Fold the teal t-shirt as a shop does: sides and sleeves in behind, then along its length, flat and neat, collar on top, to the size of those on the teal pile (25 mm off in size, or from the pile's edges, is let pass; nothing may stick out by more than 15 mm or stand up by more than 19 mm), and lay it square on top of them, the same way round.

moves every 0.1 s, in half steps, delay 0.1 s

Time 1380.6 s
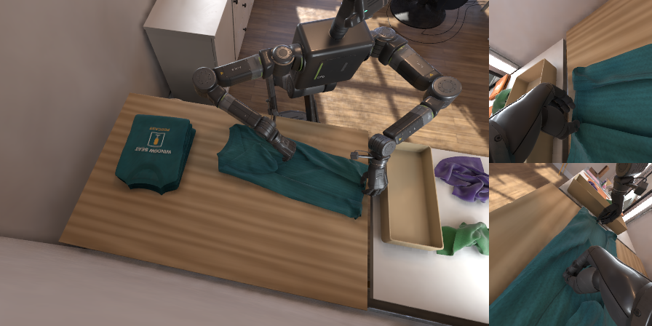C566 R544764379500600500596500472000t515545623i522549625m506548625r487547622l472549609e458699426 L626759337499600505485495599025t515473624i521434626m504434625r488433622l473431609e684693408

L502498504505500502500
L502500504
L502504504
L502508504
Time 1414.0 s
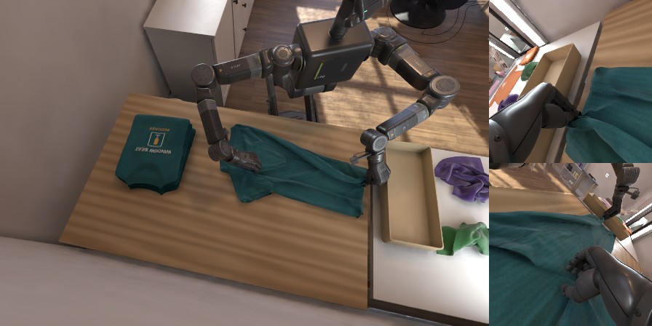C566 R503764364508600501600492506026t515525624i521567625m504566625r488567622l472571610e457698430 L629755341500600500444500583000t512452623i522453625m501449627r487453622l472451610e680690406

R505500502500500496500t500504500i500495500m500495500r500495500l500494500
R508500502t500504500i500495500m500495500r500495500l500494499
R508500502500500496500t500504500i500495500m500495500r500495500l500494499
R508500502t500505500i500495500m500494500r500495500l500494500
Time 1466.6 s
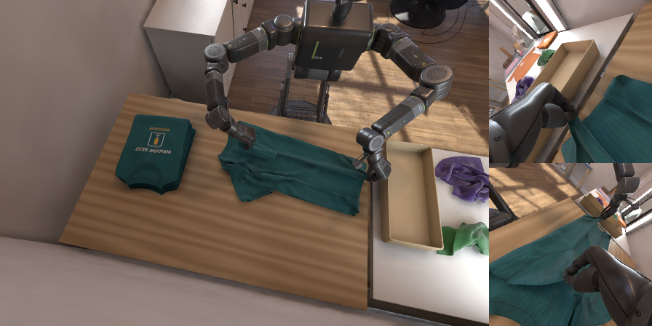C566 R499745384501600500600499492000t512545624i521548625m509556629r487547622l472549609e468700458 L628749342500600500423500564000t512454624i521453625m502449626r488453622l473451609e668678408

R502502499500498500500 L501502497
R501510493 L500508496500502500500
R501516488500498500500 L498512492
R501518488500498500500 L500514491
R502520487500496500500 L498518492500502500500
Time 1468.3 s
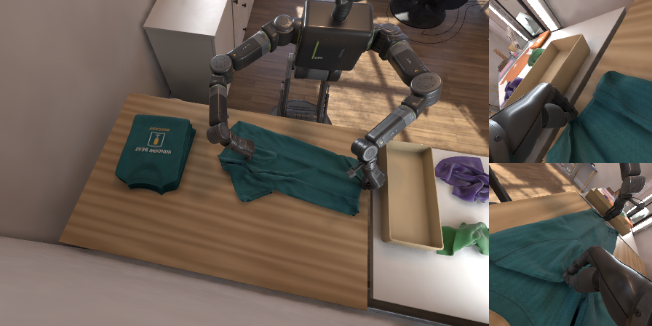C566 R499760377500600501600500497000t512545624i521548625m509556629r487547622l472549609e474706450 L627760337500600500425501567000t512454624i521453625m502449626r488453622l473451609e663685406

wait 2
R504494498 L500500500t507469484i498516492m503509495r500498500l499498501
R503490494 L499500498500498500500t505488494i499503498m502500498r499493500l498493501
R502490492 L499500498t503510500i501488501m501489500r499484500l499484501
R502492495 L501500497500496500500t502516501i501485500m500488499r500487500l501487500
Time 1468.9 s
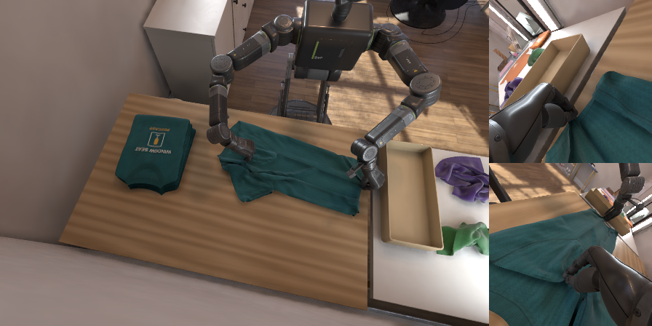C566 R499759376500600500600500497000t512545624i521548625m509556629r487547622l472549609e474705449 L627761337500600500425501566000t513454623i521449626m504446626r487449622l471447610e662686405

R503494494 L501500497t502520501i500488501m501488499r501492499l501491500
R503494494 L500498500500498500500t501513501i499492500m500494500r501494500l501494499
R503496494 Lt500505500m500498500
R503498494
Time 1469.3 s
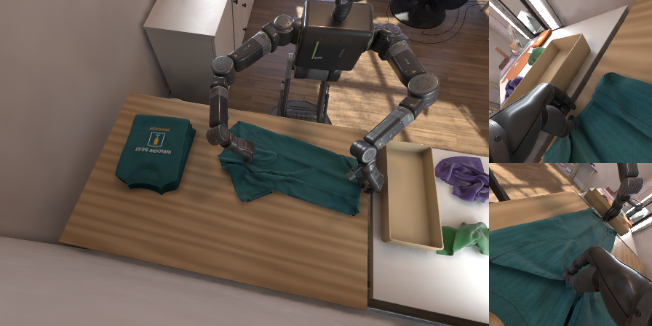C566 R499758374500600501600500497000t512545624i521548625m509556629r487547622l472549609e476705447 L626761336501600500424501564023t515472624i521436626m504434625r488436621l473434609e661686405

R503500494 Lt500499500m500501500
R503502494 L504496500
R504504495
R504506495 L505496502
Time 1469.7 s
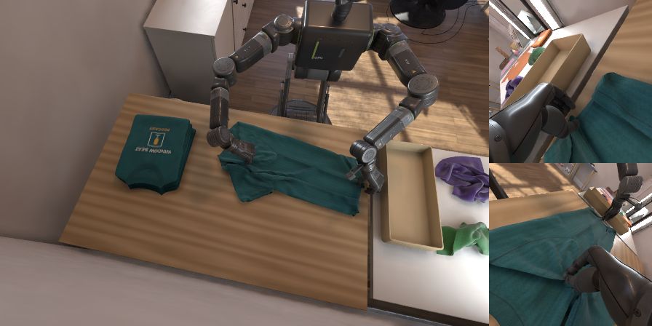C566 R499759372500600501600500497000t512545624i521548625m509556629r487547622l472549609e477706445 L627761336501600500424501564022t515472624i521435625m504434625r488434622l473432609e661686405

L504496503
hold
hold
hold
hold
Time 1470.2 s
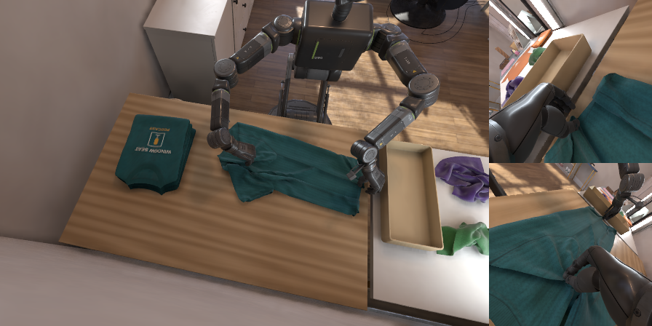C566 R500760372500600501600500497000t512545624i521548625m509556629r487547622l472549609e478706445 L627760336501600500424501564022t515472625i521435625m504435625r488434622l473432609e661686405

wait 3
R497496504t507529484i497483492m496484491r500502500l500502500e501492497 L506498499t500504500i500496500m500496500r500496500l500496500
R495496503t505510495i499498498m496495495r500511501l499508501 L512498496
R493496504t504486501i501515501m497507496r500515500l499517501 L515498494
R495496503t504477503i502527504m501512498r500516500l500519500 L513498495
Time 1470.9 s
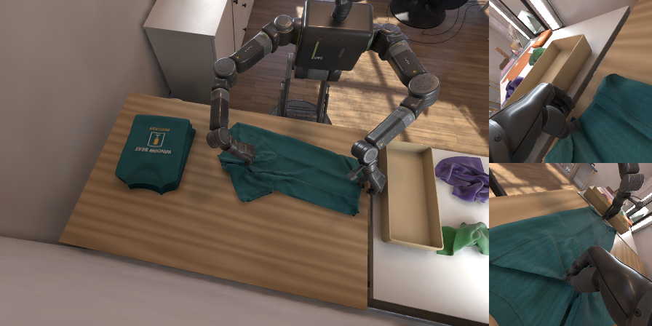C566 R499760372500600500600500497000t511549622i521542623m503557629r487550622l472552609e478705445 L628760335501600500423501564028t515474625i521432625m504432625r488431622l473429609e662686405

R495498503t504471503i502523503m501513498r501510499l501512499 L510498497
R495498503t503481502i499515501m500508499r500509499l501507499 L506498499
R495498503t500494500m500502499 L504496498
R495496503t500501500i499502500 L504494498
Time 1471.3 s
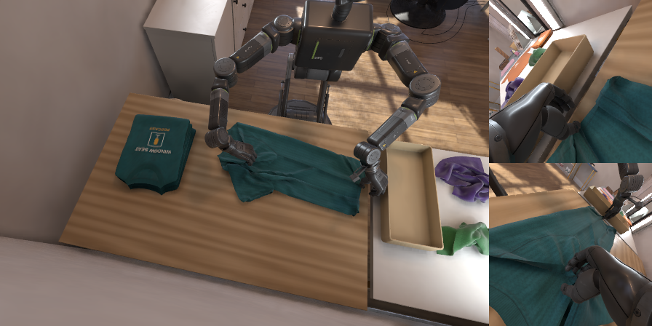C566 R497760372500600501600500497031t515523624i522567626m504570625r488566622l472570609e478705445 L630760334501600500424501564030t515476625i521431625m504431625r488430622l473428609e663686405

R496494502 L502488499
R496490502 L500478500
R496488502 L500472500
R496488502 L498468501
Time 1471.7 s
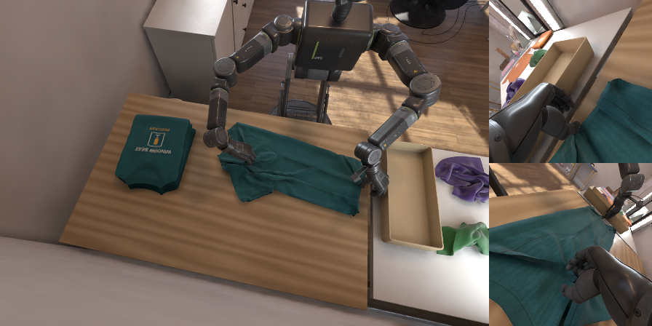C566 R496759372500600501600500497031t515524624i521569625m504570625r487570621l472571609e478705445 L630758333501600500424501564030t515476625i521431625m504431625r488430622l473428609e663686405

R497484504 L496466505
R499476503500502500500 L491464505e490478503
R500470504500504500500 L487460505
R500464504500504500500 L483458507
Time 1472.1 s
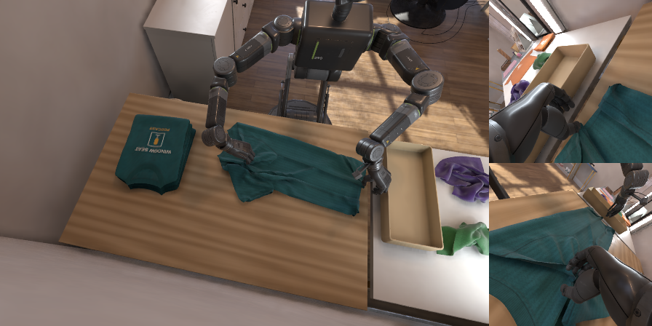C566 R495756372500600501600500497030t515524624i521569625m504570625r487570621l472571609e477704445 L628751334501600500423501564030t515476625i521431625m504431625r488430622l473428609e662682406

R499458503 L480458509
R502456504500504500500 L478458509
R502454504500508500500 L479458511500504500500
R500452504500510500500 L478458514500508500500
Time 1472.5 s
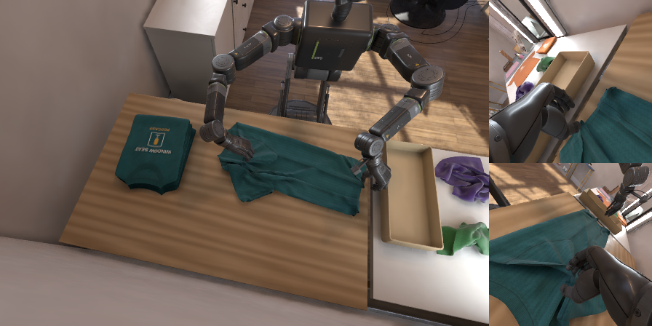C566 R494747373501600501600500493030t515524624i521569625m504570625r487570621l472571609e475700447 L623742335501600500424501565030t515476625i521431625m504431625r488430622l473428609e659676407

R499448507500512500500 L476460519500510500500
R499444507500512500500e491472514 L474458523501512502500
R499440507500512500500 L474460527501512502500
R501440506500512500500 L476462528500510500500
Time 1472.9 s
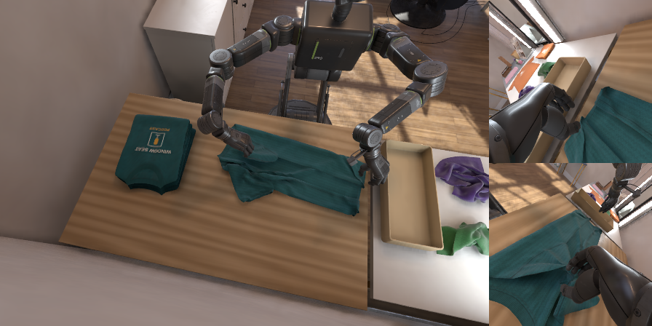C566 R494738373501600501599499486030t515524624i521569625m504570625r487570621l472571609e474696449 L618734338500600500428500570030t515476625i521431625m504431625r488430622l473428609e660673408

R503462505500508500500 L485476519e495480507
R502486504
hold
hold
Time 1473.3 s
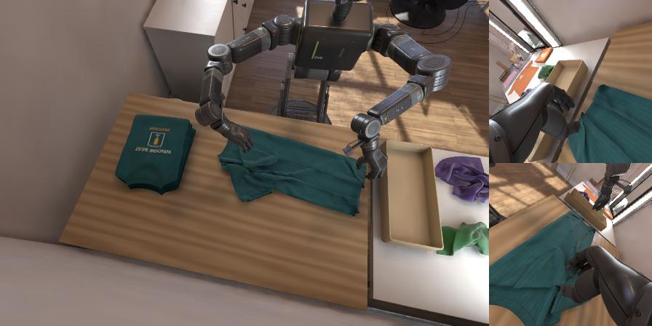C566 R494730374501600501598499480030t515524624i521569625m504570625r487570621l472571609e473693451 L614729342501600500432501573030t515476625i521431625m504431625r488430622l473428609e659669409

hold
hold
hold
L502496504
hold
